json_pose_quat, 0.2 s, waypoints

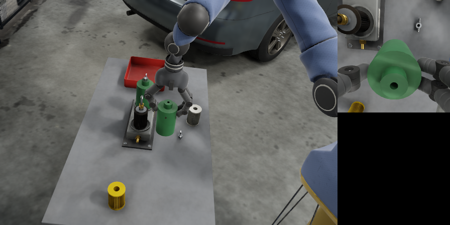R 523 -520 207, 1 -2 -100, -90 43 -1, 64, tips 0 -44 171, 15 42 172, -15 42 172. Base. Camera 926 240 928, -36 -67 -65, -91 39 10
{"arm": {"position": [0.523, -0.520, 0.207], "rotation": [0.002, 0.531, -0.847, 0.008], "gripper": 0.064, "thumb": [0.000, -0.044, 0.171], "index": [0.015, 0.042, 0.172], "middle": [-0.015, 0.042, 0.172]}, "base": [0.000, 0.000, 0.000]}

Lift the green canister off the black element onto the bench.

{"arm": {"position": [0.510, -0.497, 0.159], "rotation": [-0.001, 0.532, -0.847, 0.006], "gripper": 0.049, "thumb": [0.000, -0.030, 0.168], "index": [0.015, 0.031, 0.170], "middle": [-0.015, 0.032, 0.170]}}
